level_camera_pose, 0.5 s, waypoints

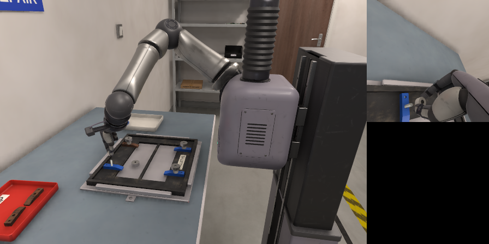R -228 386 669, 0 100 0, -58 0 82, 5, tips 12 27 104, 13 50 106, 6 38 53, -9 36 47. Base. Camera 458, 0 40 92, 100 0 0
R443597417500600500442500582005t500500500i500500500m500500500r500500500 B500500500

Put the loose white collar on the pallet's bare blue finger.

R443601417500600500443500582000t501510497i501491497
